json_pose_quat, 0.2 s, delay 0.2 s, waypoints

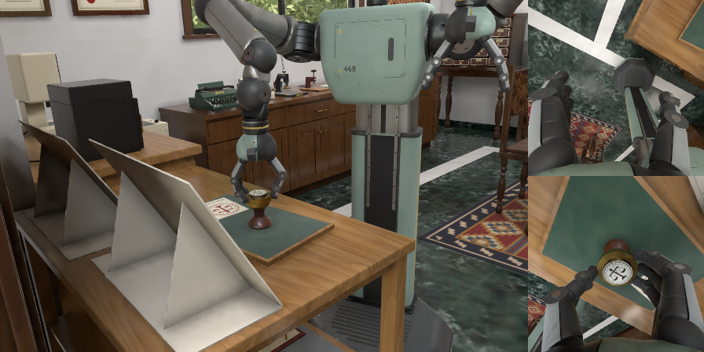R 559 -146 94, 1 -1 -100, 43 -90 1, 56, tips 0 -35 144, 23 32 146, 0 38 147, -23 31 145. L 404 270 331, 0 0 -100, 0 -100 0, 126, tips 0 76 145, 23 -74 147, 0 -74 147, -23 -74 147. Base. Camera 1417 333 447, -84 -45 -30, -46 89 -6
{"right": {"position": [0.559, -0.146, 0.094], "rotation": [0.006, 0.976, 0.220, 0.001], "gripper": 0.056, "thumb": [0.000, -0.035, 0.144], "index": [0.023, 0.032, 0.146], "middle": [0.000, 0.038, 0.147], "ring": [-0.023, 0.031, 0.145]}, "left": {"position": [0.404, 0.270, 0.331], "rotation": [0.000, 1.000, 0.000, -0.001], "gripper": 0.126, "thumb": [0.000, 0.076, 0.145], "index": [0.023, -0.074, 0.147], "middle": [0.000, -0.074, 0.147], "ring": [-0.023, -0.074, 0.147]}, "base": [0.000, 0.000, 0.000]}

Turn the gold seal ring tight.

{"right": {"position": [0.559, -0.147, 0.091], "rotation": [0.007, 0.998, 0.063, 0.001], "gripper": 0.041, "thumb": [0.000, -0.008, 0.136], "index": [0.023, 0.019, 0.143], "middle": [0.000, 0.016, 0.142], "ring": [-0.023, 0.018, 0.143]}, "left": {"position": [0.404, 0.271, 0.331], "rotation": [0.000, 1.000, 0.000, 0.000]}}
